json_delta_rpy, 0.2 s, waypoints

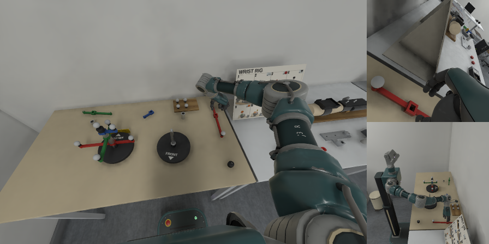R 631 -294 79, 1 -1 -100, -7 -100 1, 42, tips 15 18 124, 23 75 125, 6 75 125, -10 40 66, -21 39 60. Base. Head -8 52. Camera 129 -14 632, 61 -8 -79, -14 -99 0

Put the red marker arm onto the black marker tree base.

{"arm": {"position": {"x": 0.1, "y": -0.9, "z": -14.8}, "grip": 0.45, "thumb": {"thumb_x": 0.1, "thumb_y": -0.6, "thumb_z": 0.0}, "index": {"index_x": 0.0, "index_y": 0.1, "index_z": 0.0}, "ring": {"ring_x": -0.1, "ring_y": 0.0, "ring_z": -0.7}, "little": {"little_x": 0.3, "little_y": 0.0, "little_z": 0.1}}, "base": {"forward": -0.1, "left": 0.0, "turn_left": 0.0}, "head": {"pan": 0.1, "tilt": 0.0}}
